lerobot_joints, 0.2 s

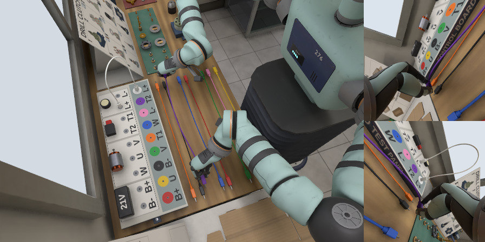R joints 84 60 -80 124 82 -123 127, 505 -212 66, 3 -38 -92, 99 -13 8, 2, tips 13 29 104, 13 49 106, 6 37 54. L joints 99 58 -96 123 82 -110 126, 501 190 65, 0 37 -93, -100 -7 -3, 1, tips 12 -30 105, 14 -49 107, 5 -38 54. Torso joints 181. Base. Camera 589 328 746, -11 -44 -89, -95 30 -3
{"right_j1.pos": 84.3, "right_j2.pos": 60.2, "right_j3.pos": -80.2, "right_j4.pos": 124.0, "right_j5.pos": 81.6, "right_j6.pos": -123.2, "right_j7.pos": 127.2, "right_grip.pos": 2, "right_thumb_x.pos": 12.6, "right_thumb_y.pos": 28.9, "right_thumb_z.pos": 104.5, "right_index_x.pos": 13.1, "right_index_y.pos": 49.3, "right_index_z.pos": 105.7, "right_middle_x.pos": 5.5, "right_middle_y.pos": 37.2, "right_middle_z.pos": 54.3, "left_j1.pos": 99.1, "left_j2.pos": 58.1, "left_j3.pos": -95.8, "left_j4.pos": 123.3, "left_j5.pos": 82.5, "left_j6.pos": -110.1, "left_j7.pos": 126.4, "left_grip.pos": 2, "left_thumb_x.pos": 12.0, "left_thumb_y.pos": -29.6, "left_thumb_z.pos": 105.1, "left_index_x.pos": 13.8, "left_index_y.pos": -49.4, "left_index_z.pos": 106.8, "left_middle_x.pos": 5.4, "left_middle_y.pos": -37.7, "left_middle_z.pos": 53.6, "t1.pos": 180.8, "forward.pos": 0.0, "left.pos": 0.0, "turn_left.pos": 0.0}

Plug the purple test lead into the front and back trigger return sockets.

{"right_j1.pos": 83.5, "right_j2.pos": 64.4, "right_j3.pos": -75.2, "right_j4.pos": 124.3, "right_j5.pos": 79.5, "right_j6.pos": -115.4, "right_j7.pos": 124.8, "right_grip.pos": 0, "right_thumb_x.pos": 13.3, "right_thumb_y.pos": 35.6, "right_thumb_z.pos": 102.5, "right_index_x.pos": 13.9, "right_index_y.pos": 42.3, "right_index_z.pos": 103.6, "right_middle_x.pos": 5.5, "right_middle_y.pos": 37.3, "right_middle_z.pos": 54.6, "left_j1.pos": 99.1, "left_j2.pos": 61.4, "left_j3.pos": -91.1, "left_j4.pos": 123.1, "left_j5.pos": 81.3, "left_j6.pos": -103.5, "left_j7.pos": 124.0, "left_grip.pos": 0, "left_thumb_x.pos": 12.7, "left_thumb_y.pos": -39.0, "left_thumb_z.pos": 101.9, "left_index_x.pos": 15.2, "left_index_y.pos": -38.5, "left_index_z.pos": 103.3, "left_middle_x.pos": 5.4, "left_middle_y.pos": -37.4, "left_middle_z.pos": 54.5, "t1.pos": 180.9, "forward.pos": 0.1, "left.pos": 0.1, "turn_left.pos": 0.0}
